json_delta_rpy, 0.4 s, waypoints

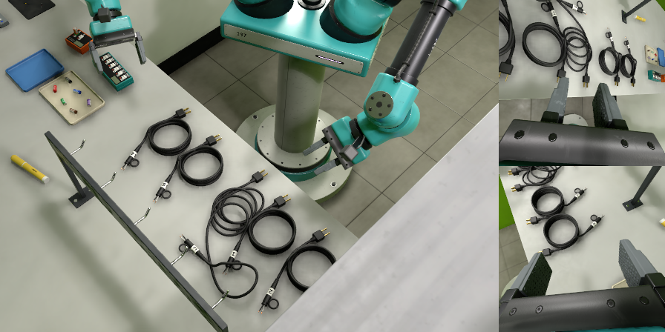R 568 -299 178, 59 53 -61, 72 -68 11, 94. L 650 224 166, 45 -66 -60, -50 -75 44, 36. Camera 1260 330 1067, -50 -22 -84, -38 92 -1

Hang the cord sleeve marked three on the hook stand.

{"right": {"position": {"x": 0.0, "y": -0.1, "z": 0.0}}, "left": {"position": {"x": 117.3, "y": -86.0, "z": -46.9}, "rotation": {"roll": 9.0, "pitch": -8.6, "yaw": -23.4}}}
